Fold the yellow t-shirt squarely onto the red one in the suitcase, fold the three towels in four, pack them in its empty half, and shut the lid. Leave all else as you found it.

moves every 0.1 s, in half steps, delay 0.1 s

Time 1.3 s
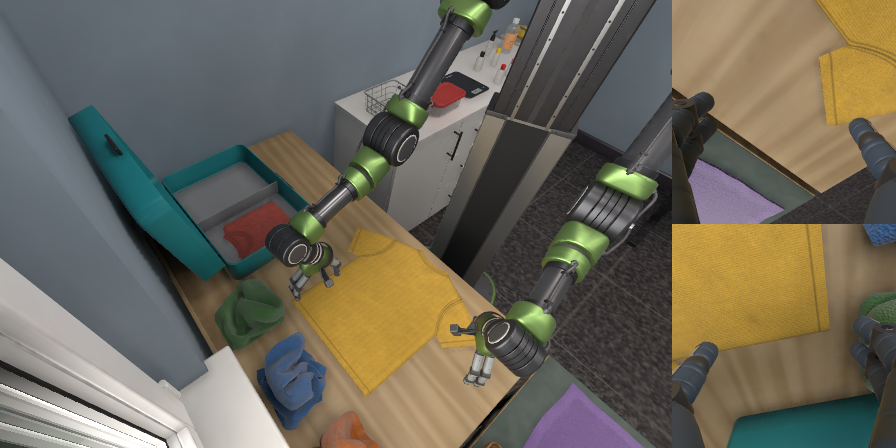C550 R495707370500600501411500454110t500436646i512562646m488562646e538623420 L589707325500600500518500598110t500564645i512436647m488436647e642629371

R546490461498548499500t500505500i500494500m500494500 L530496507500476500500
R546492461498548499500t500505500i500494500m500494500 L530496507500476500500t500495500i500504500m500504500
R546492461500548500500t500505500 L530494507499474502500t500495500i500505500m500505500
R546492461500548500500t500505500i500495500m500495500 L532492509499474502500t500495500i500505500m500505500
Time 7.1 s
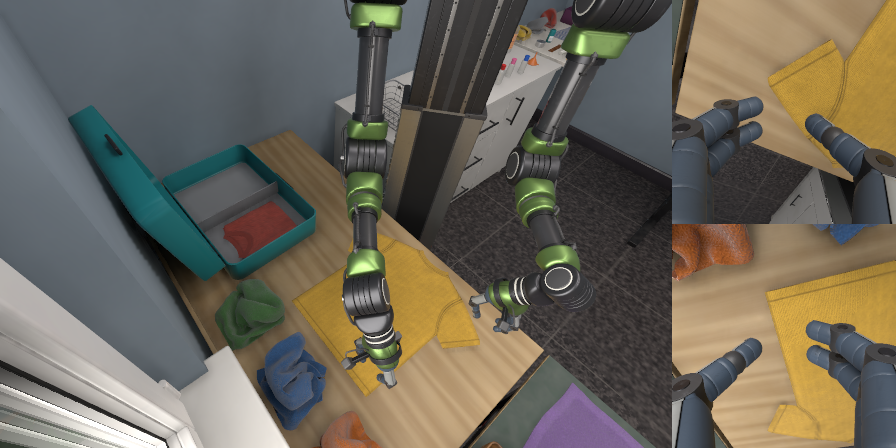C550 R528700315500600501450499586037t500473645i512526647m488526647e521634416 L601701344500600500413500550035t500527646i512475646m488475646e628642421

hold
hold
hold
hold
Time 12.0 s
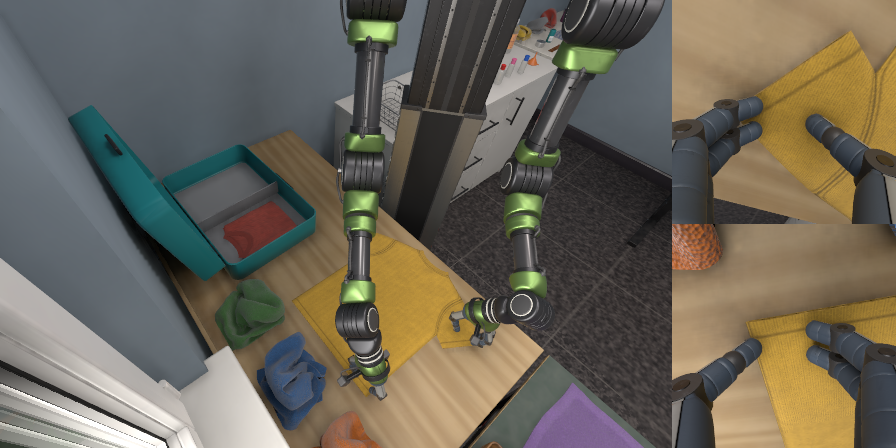C550 R526730315500600500445500584036t500473645i512526646m488526646e520639409 L598730347500600500416500555035t500527646i512474647m488475646e627650419

R495506508
Ri500501501m500501501
Ri500502501m500502501
Ri500503501m500503501 L499506503m500499501
Rt500500501
Rt500503500i500499500m500499500 L498506504501500497500t500497499i500502500m500502500
R497506507503498501500t500510497i500493498m500493498 L496506505499500496500t500489497i500508498m500508498
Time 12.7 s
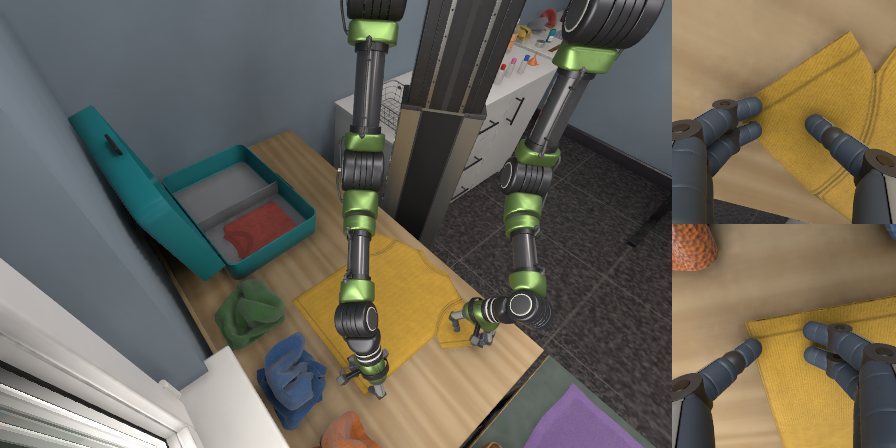C550 R526730316500600500445500584034t500473645i512524646m488524646e520639409 L598730347500600499416500555035t500527645i512474646m488474647e627650419

Rt500521493i500484496m500485496 Lt500479492i500516495m500516495
R497504509t500529487i500477492m500477492 L494504506499500498500t500470486i500524491m500524491
R497502507501500502500t500526487i500478492m500478492 L493502504t500473486i500523491m500523491
R498500508t500515493i500485495m500485495 L494500506t500485493i500515495m500515495
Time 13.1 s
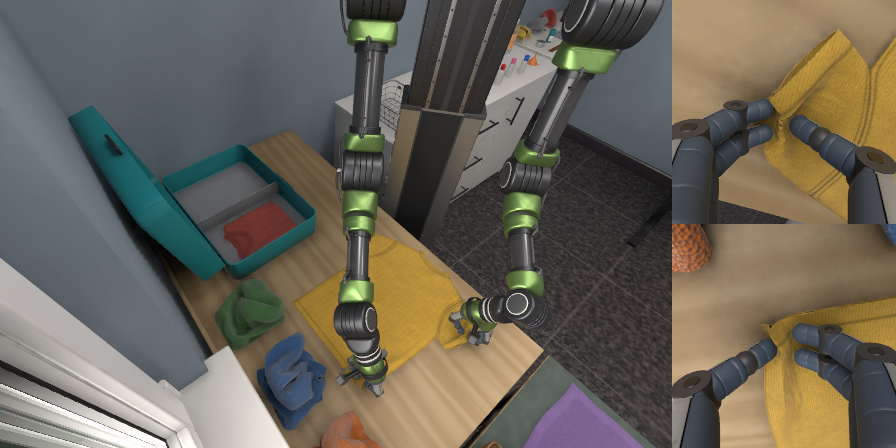C550 R525731317499600502445498583000t500494638i512509642m488509641e520639410 L597731347502600499416502555000t500504636i512491641m488491641e627650419

R498498508t500508498i500490498m500491498 L494498506t500492498i500510498m500510498
R497498509t500504500i500493499m500494499 L494498506t500494500i500508499m500507499
R497498509t500507498i500492498m500492498 L494498506t500491497i500510497m500510497
R495500508t500507498m500493498 L494500506t500491497i500510497
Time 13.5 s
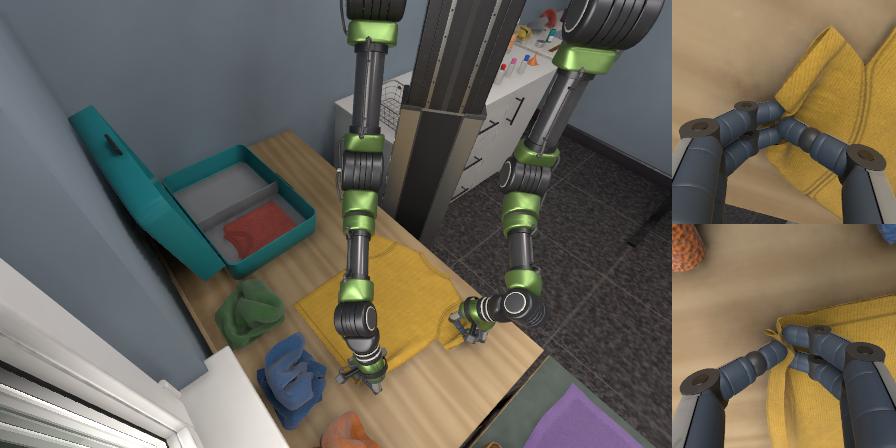C550 R525730318499600502445498583000t500494639i512507643m488507643e520640411 L596730348502600499416502555000t500503639i512491643m488492643e627650420

R495500508t500511496i500489496m500490496 Lt500489495i500512495m500512495
L496500505t500490496i500512496
R495500508t500518490i500483492m500483492 L494500506t500484491i500518492m500517492
R497502509t500519489i500482491 L494500506t500483490m500518491
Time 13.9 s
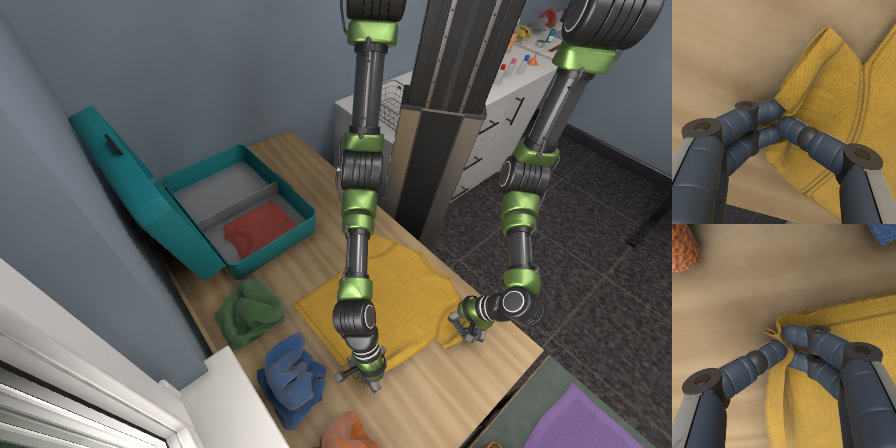C550 R524730318499600501445498583000t500494640i512507644m488507644e519640412 L595730348502600499416502555000t500503640i512491644m488492644e627650420

Rt500518490 L494500506
Rt500517490i500484492m500484492 Lt500484491i500517492m500516492
Rt500516492i500484493m500485493 Lt500485492i500516493
Ri500485493m500486493 Lm500515493
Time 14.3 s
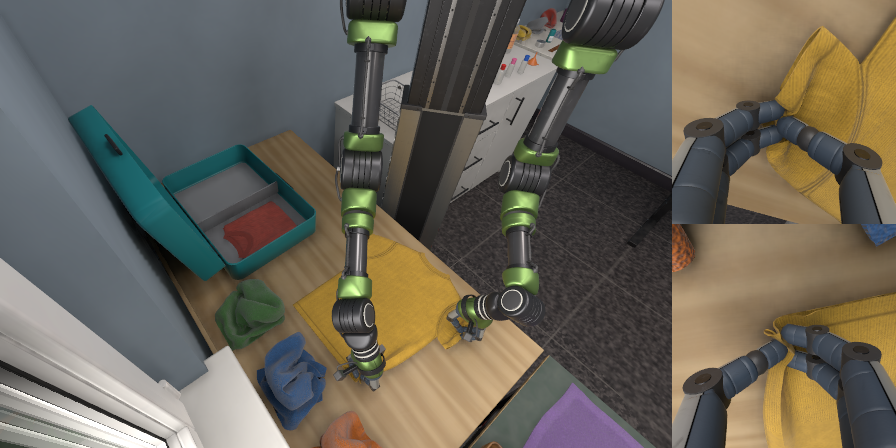C550 R524730319499600501445498583000t500494641i512506644m488506644e519640412 L595730349502600499416502555000t500503640i512492644m488493644e627650421

Rt500520489i500482491m500482491 Lt500482489i500519491m500518491
R498502504t500521487i500480490m500481490 Lt500481488i500520490m500520490
Lt500480488
Rt500521487
Ri500480489 Li500520490
Rm500480489 Lm500520489
L498502501t500480487i500521489
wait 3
R499500503 L499498503
R499496503 L498492504
R499492503 L499486506
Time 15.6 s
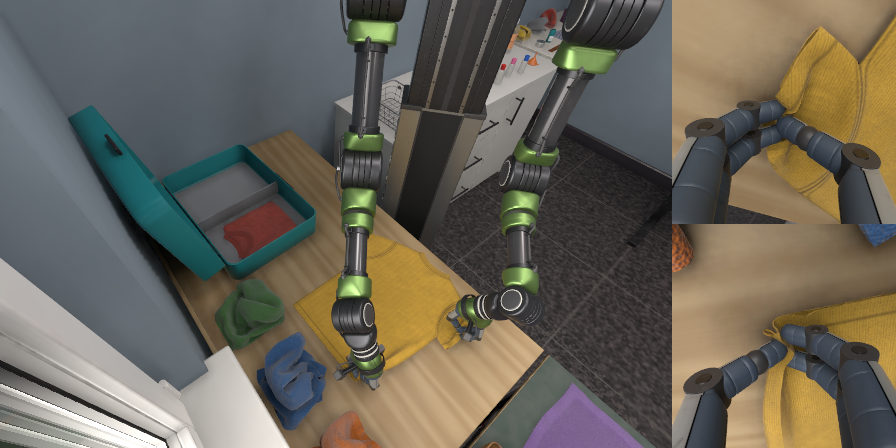C550 R523730319499600502445498583000t500495641i512506644m488506644e519641413 L594730349502600499416502555000t500503640i512492644m488493644e627650421

R501488502 L499480506
R502484499 L499476506
R502482499 L496474505
R502480499t500522487 L496474505
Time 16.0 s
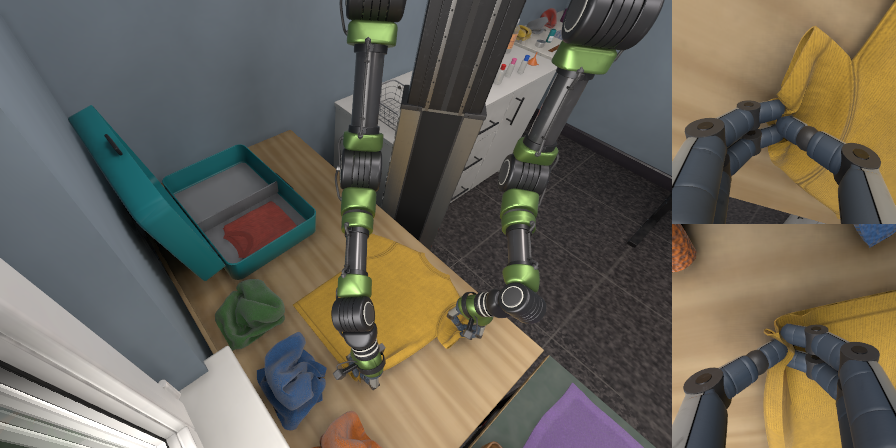C550 R523728319499600502445498583000t500495641i512506644m488506644e519641414 L594727349501600499416502555000t500503640i512492644m488493644e628650422

R502482499 L497474507
R502482499 L499474506
R502482499 L499474506
R501486502 L499478506
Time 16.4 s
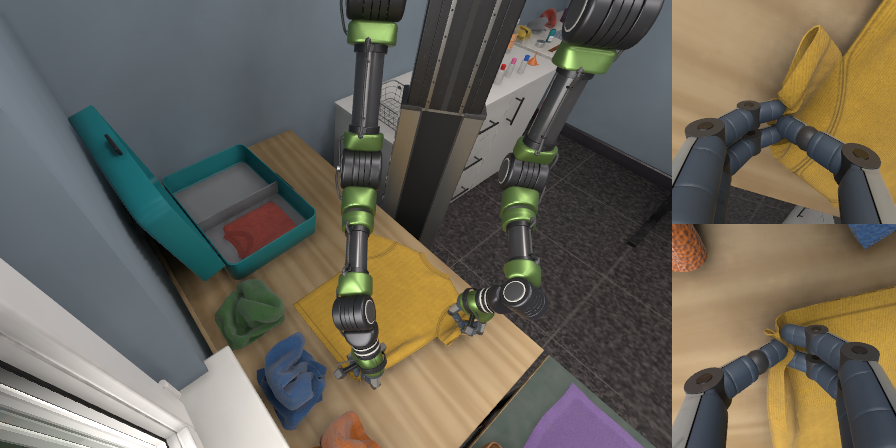C550 R524726318499600502445498583000t500495641i512506644m488506644e519641414 L594723350501600499416502555000t500503640i512492644m488493644e628650424

R501488502 L499482506
hold
hold
hold
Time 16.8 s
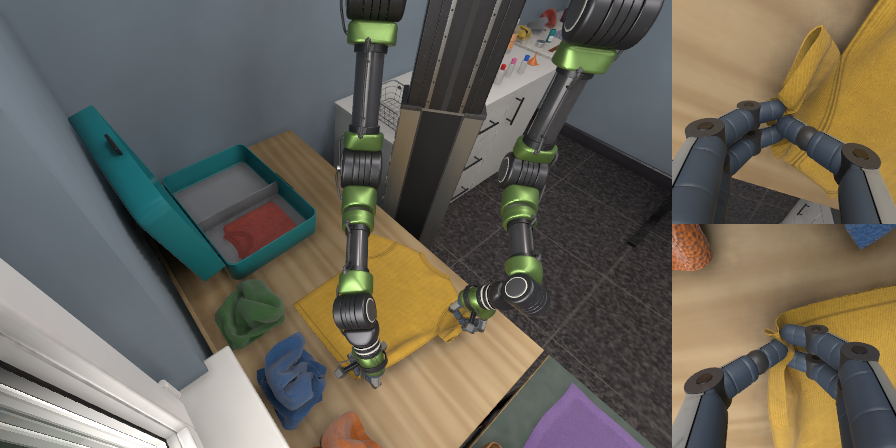C550 R524724318499600502445498583000t500495641i512506644m488506644e520642415 L593721351501600499416502555000t500503640i512492644m488493644e628650424

L500498500
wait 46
R498496504496500498500 L494490509496500498500
R497496507491500494500 L489480517495502496500
R493494512485500488500 L483470525490504492500
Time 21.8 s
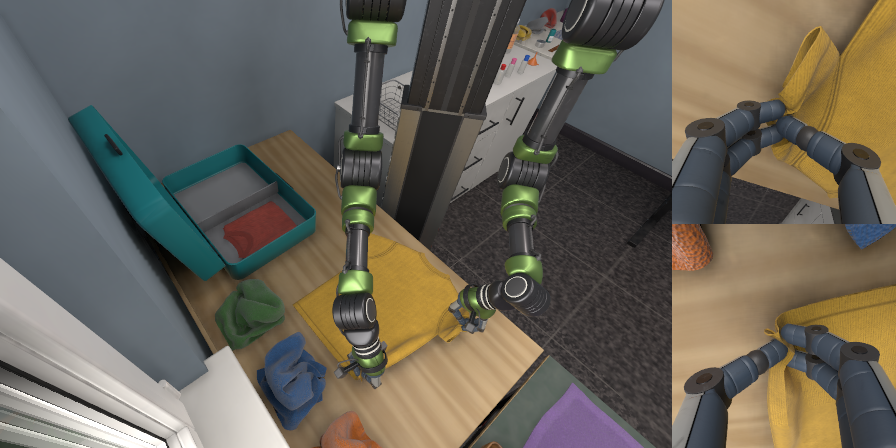C550 R524724319500600500445499583000t500495641i512506644m488506644e519642416 L593720351502600498417503555000t500503640i512492644m488493644e628650426

R492494513480498484500 L478466531487504492500
R490494514479498483500 L474464536485504488500
R490496514480498484500 L469464540484504487500
R490496514480498484500 L466466544484504487500
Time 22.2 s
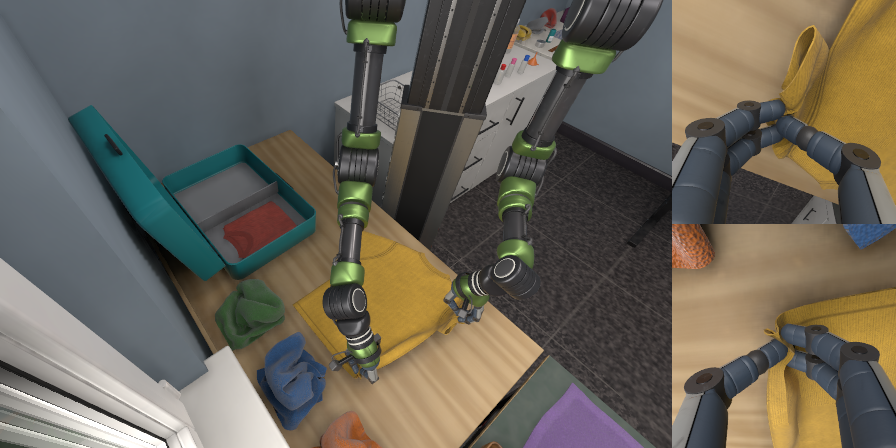C550 R523724320508599490444513582000t500495641i512506644m488506644e518645423 L589714356508599490418512556000t500503640i512492644m488493644e630651432

R492498513481498486500 L466470546484504487500
R492498513481498486500 L466474546482504488500
R492498513481500486500 L464478547484504487500
R490500514481500486500 L462484548484504487500
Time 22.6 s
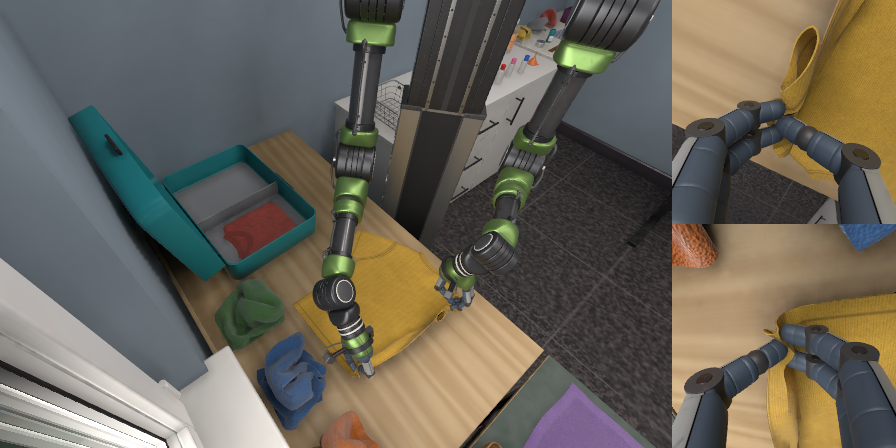C550 R521723322516597480445525580000t500495641i512506644m488506644e517647428 L584710363515597481421524556000t500503640i512492644m488493644e633650438

R492500513481500486500 L461490550485504488500
R492502513481498486500 L460496552485504488500
R492502513481498486500 L460500552485504488500
R492502513481498486500 L462506551484504487500
